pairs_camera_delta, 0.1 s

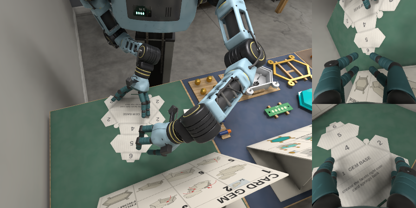R -103 11 751, -35 89 29, -86 -43 29, 112, tips 19 -73 128, 19 75 127, -19 75 128, -19 -75 127. L -29 123 568, -58 37 73, 79 46 40, 24, tips 19 20 131, 19 -20 131, -19 -20 131, -19 20 131. Base. Camera 654, 2 -57 -82

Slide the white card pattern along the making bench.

R: position x=+0 y=-8 z=-25 rotation rx=+2.1 ry=+2.5 rz=-8.3 thumb thumb_x=+0 thumb_y=+7 thumb_z=+3 index index_x=+0 index_y=-10 index_z=+4 middle middle_x=+0 middle_y=-15 middle_z=+5 ring ring_x=+0 ring_y=+13 ring_z=+5 | L: position x=+0 y=+0 z=+0 grip=+1 thumb thumb_x=+0 thumb_y=+0 thumb_z=+0 index index_x=+0 index_y=+0 index_z=+0 middle middle_x=+0 middle_y=+0 middle_z=+0 ring ring_x=+0 ring_y=+0 ring_z=+0 | base forward=+0 left=+0 turn_left=+0.0
